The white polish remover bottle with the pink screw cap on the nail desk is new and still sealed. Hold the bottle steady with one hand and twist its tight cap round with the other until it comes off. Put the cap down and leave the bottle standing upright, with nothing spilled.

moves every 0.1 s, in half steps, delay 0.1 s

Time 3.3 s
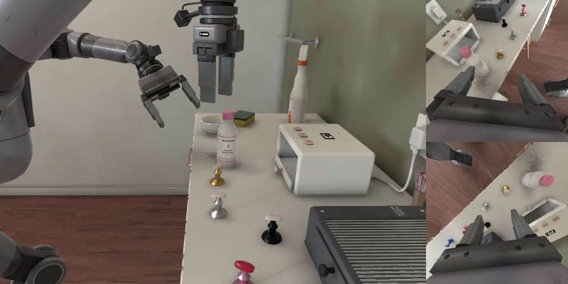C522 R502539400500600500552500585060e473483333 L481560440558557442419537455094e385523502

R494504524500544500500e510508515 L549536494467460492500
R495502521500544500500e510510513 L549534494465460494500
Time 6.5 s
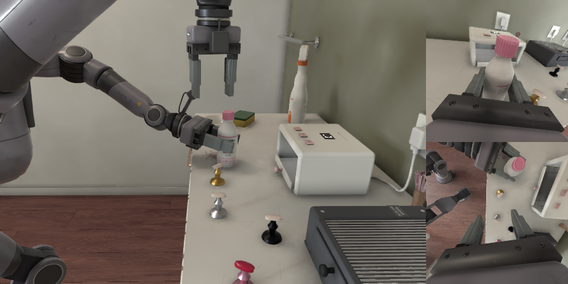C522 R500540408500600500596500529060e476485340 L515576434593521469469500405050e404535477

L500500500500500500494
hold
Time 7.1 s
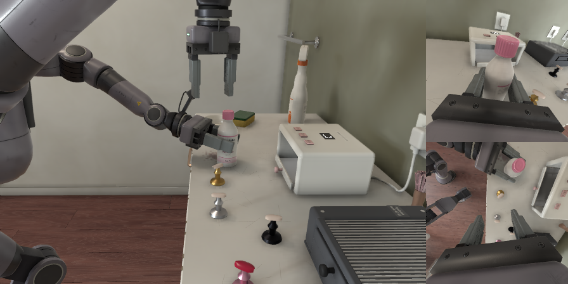C522 R500540409500600500596500529060e476485340 L515575434593521469469500405049e404534477

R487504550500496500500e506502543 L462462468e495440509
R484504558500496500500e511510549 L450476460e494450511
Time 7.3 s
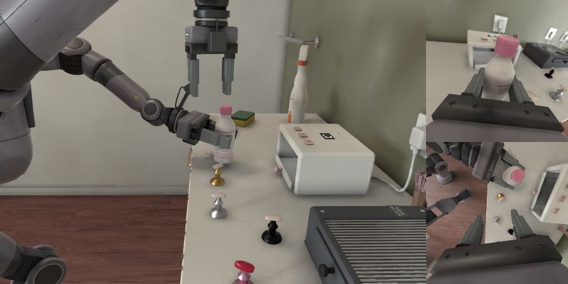C522 R498540413500600500595500531060e476484344 L512571432593521469469500405052e404529477

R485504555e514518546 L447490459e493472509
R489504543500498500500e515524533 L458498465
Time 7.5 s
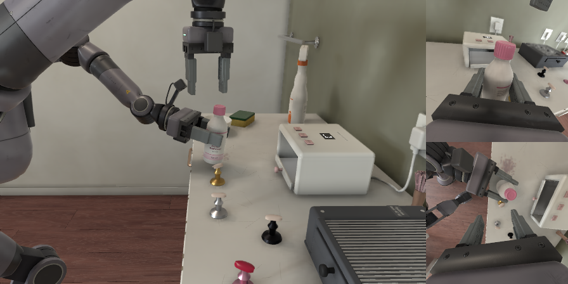C522 R497540420500600500595500532060e477485349 L506569427593521470469500405053e403523478

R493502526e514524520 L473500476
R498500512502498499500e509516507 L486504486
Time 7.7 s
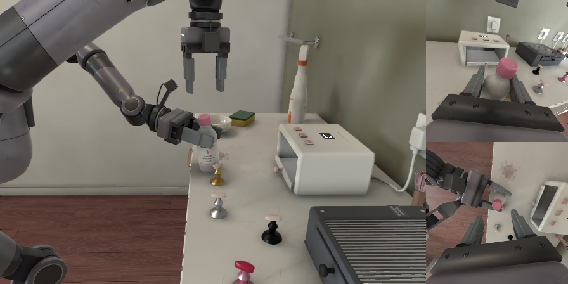C522 R496541424500600499594500533060e479488353 L502568424593521470469500405054e402521479

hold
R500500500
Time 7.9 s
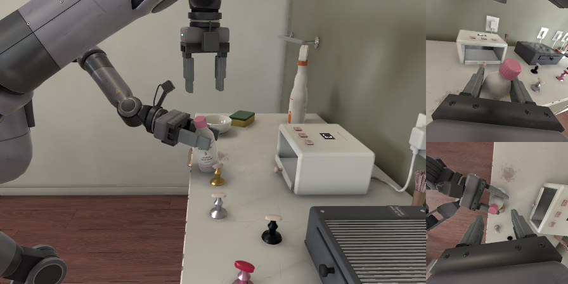C522 R495541425500600500594500533060e480490354 L501569423593521470469500405055e402521479

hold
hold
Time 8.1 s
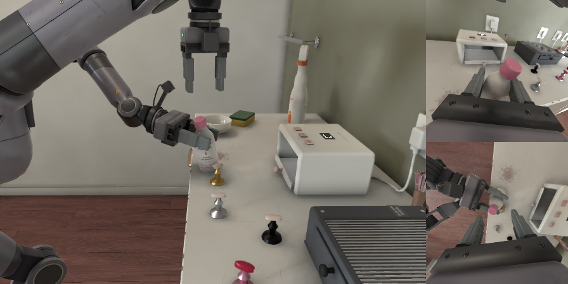C522 R495541425500600500594500533060e480490354 L501569423593521469469500405051e402521479

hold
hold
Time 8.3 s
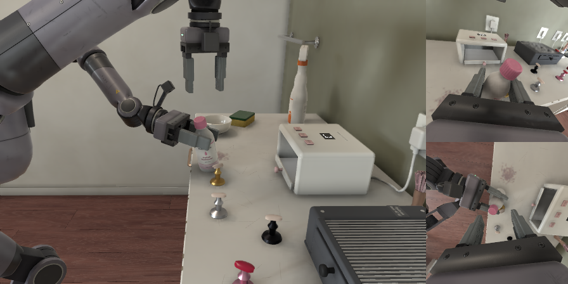C522 R495541425500600500594500533060e480490354 L501569423593521469469500405051e402521479

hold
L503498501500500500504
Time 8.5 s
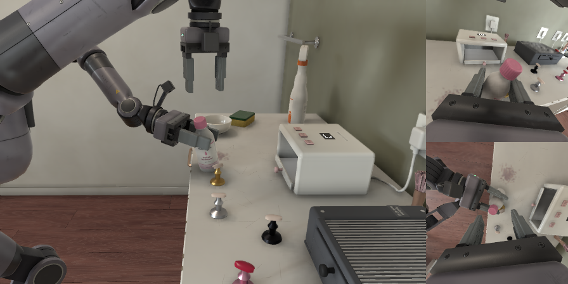C522 R495541425500600500594500533060e480490354 L501569423593521469469500405051e402521479

L503498501500500500511
L500498500
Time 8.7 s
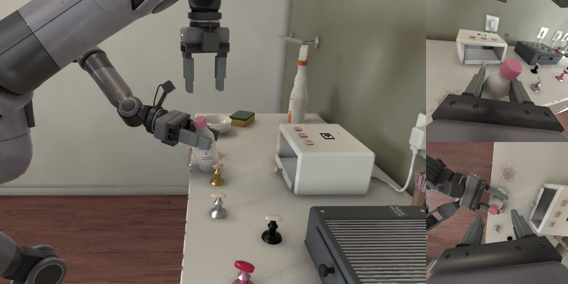C522 R496541425500600500594500533060e480490354 L501569423593521470469500405051e402521479

hold
hold
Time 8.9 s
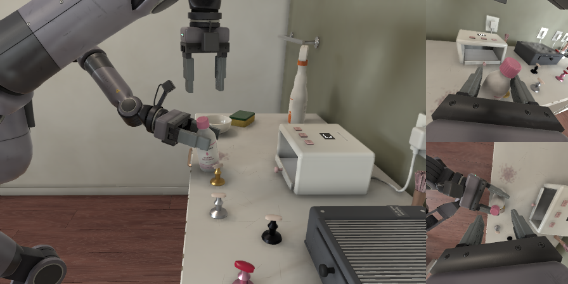C522 R495541425500600500594500533060e480490354 L501569423593521469469500405062e402521479

hold
L503502503
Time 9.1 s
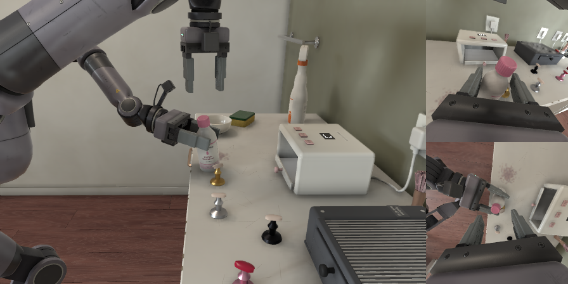C522 R496541425500600500594500533060e480490354 L501569423593521469469500405062e402521479

L506504509
L508504514
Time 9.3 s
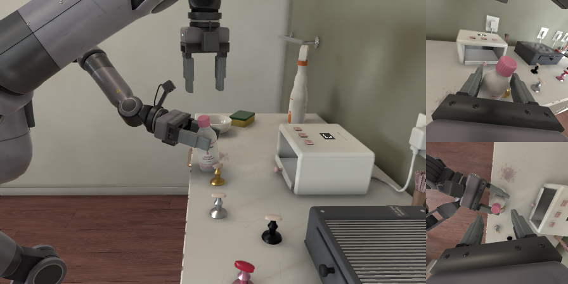C522 R495541425500600500594500533060e480490354 L502569424593521469469500405062e402521479

L511506517500500500505
L511512517
